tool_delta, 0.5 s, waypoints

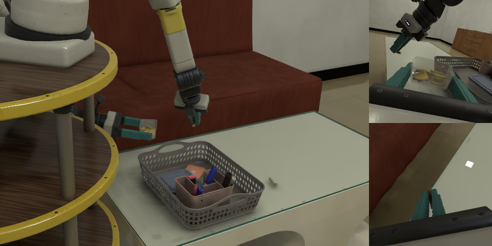R 71 661 1515, 16 81 57, 96 0 -26, 9. L -87 642 1370, 99 14 2, 2 0 -100, 80. Camera 741, 2 41 91, 100 -5 0

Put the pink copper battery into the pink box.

R452424368512499483491 L500500500500500500483
